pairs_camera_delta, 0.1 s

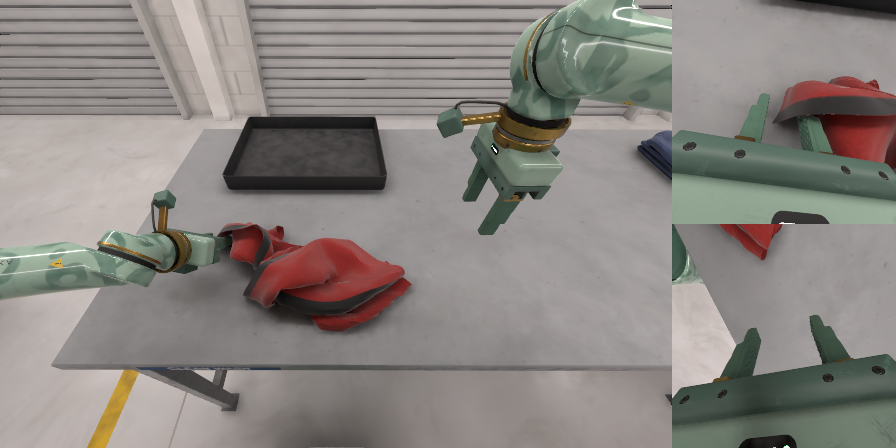R 219 -21 401, 1 66 75, -1 -75 66, 60. L -257 34 568, 15 -7 99, 98 16 -13, 35. Base. Head 0 49. Camera 1278, 0 -66 -75

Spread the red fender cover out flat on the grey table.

R: position x=+0 y=+0 z=+0 | L: position x=+0 y=-1 z=+1 | base forward=+0 left=+0 turn_left=+0.0 | head pan=-0.2 tilt=+0.0
